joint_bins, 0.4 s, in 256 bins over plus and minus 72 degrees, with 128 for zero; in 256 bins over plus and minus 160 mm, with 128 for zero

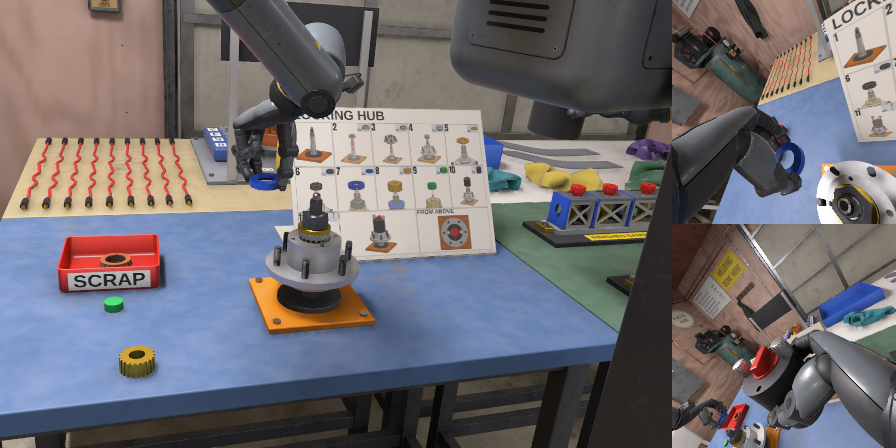R joints -66 62 12 124 12 30 114, 349 -352 345, 41 88 -26, 91 -42 0, 77, tips 9 1 123, 28 92 125, 6 95 125, -17 95 121. L joints 86 45 -118 113 33 -64 129, 542 77 209, 1 0 -100, -96 -27 -1, 45, tips 17 -13 124, 26 -74 124, 6 -74 125, -14 -43 56. Torso joints 910. Base. Camera -294 539 505, 76 -55 -36, -56 -83 8

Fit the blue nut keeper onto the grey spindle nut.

127 128 129 129 128 128 128 164 128 128 128 128 128 128 128 128 128 128 127 129 130 119 132 141 132 111 138 80 128 128 128 128 128 128 128 128 128 128 128 128 126 128 128 128
